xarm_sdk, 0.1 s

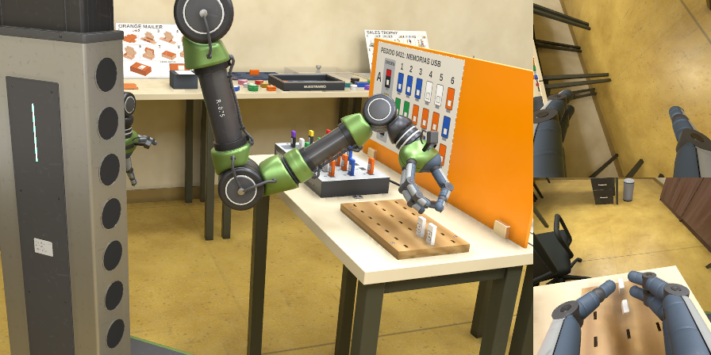R 132 -712 856, -69 -37 -62, -54 83 10, 17, tips 0 -17 145, 12 16 147, -12 17 146. L 510 221 700, 72 0 -69, -69 0 -72, 126, tips 0 75 145, 12 -74 147, -12 -74 147. Base. Camera -1029 -807 1263, 89 34 -31, 38 -93 5
right.set_servo_cartesian([132.2, -711.6, 855.8, 170.7, -50.8, -139.6])
right.set_gripper_position(115)
right.move_thumb(0.0, -17.5, 145.4)
right.move_index(11.5, 16.3, 146.6)
right.move_middle(-11.5, 17.1, 146.4)
left.set_servo_cartesian([509.6, 220.5, 700.4, -133.8, -0.1, -90.1])
left.set_gripper_position(850)
left.move_thumb(0.0, 75.2, 145.4)
left.move_index(11.5, -74.1, 146.5)
left.move_middle(-11.5, -74.1, 146.5)
base.move(0.0, 0.0, 0.0)

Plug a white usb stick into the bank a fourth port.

right.set_servo_cartesian([118.8, -720.5, 822.9, 170.9, -51.0, -139.6])
right.set_gripper_position(118)
right.move_thumb(0.0, -17.2, 145.5)
right.move_index(11.5, 16.7, 146.7)
right.move_middle(-11.5, 17.2, 146.0)
left.set_servo_cartesian([509.7, 220.6, 700.3, -133.8, -0.1, -90.0])
base.move(-0.2, -0.2, 0.0)
